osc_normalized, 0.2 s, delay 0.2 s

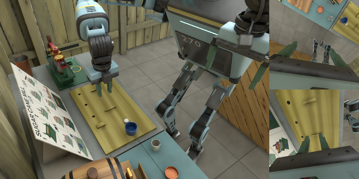R 513 -178 84, 0 1 -100, -97 25 0, 32. L 386 206 316, 0 0 -100, 0 -100 0, 110. Base. Camera 876 307 641, -55 -49 -67, -68 73 2

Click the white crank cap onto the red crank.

[0.001, 0.271, -0.084, 0.000, 0.000, 0.000, 0.41, 0.000, 0.000, 0.000, 0.000, 0.000, 0.000, -1.00, 0.000, 0.000, 0.000]
